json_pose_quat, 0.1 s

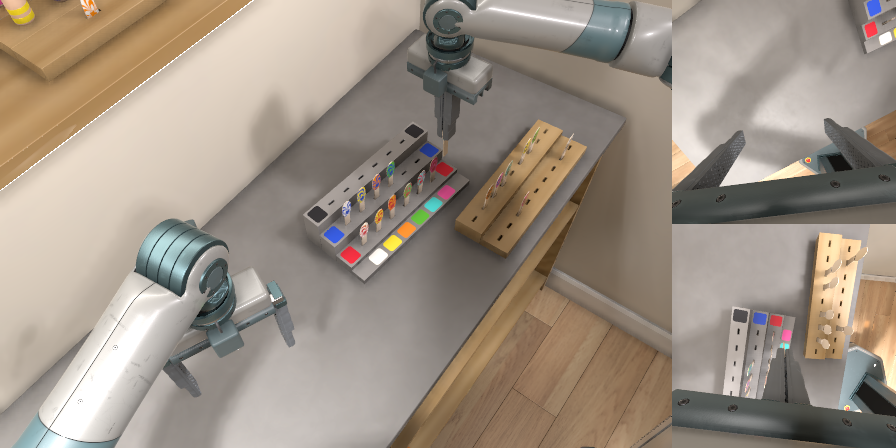R 687 -165 191, 0 -6 -100, -95 -32 2, 1. L 471 315 213, 0 0 -100, 0 -100 0, 128. Base. Camera 123 288 952, 53 -21 -82, -47 -88 -8
{"right": {"position": [0.687, -0.165, 0.191], "rotation": [0.023, 0.812, -0.583, 0.018], "gripper": 0.001}, "left": {"position": [0.471, 0.315, 0.213], "rotation": [0.000, 1.000, 0.000, -0.001], "gripper": 0.128}, "base": [0.000, 0.000, 0.000]}

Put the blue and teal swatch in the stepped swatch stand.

{"right": {"position": [0.724, -0.124, 0.171], "rotation": [0.024, 0.804, -0.594, 0.033], "gripper": 0.000}, "left": {"rotation": [0.001, 1.000, 0.000, -0.001]}}
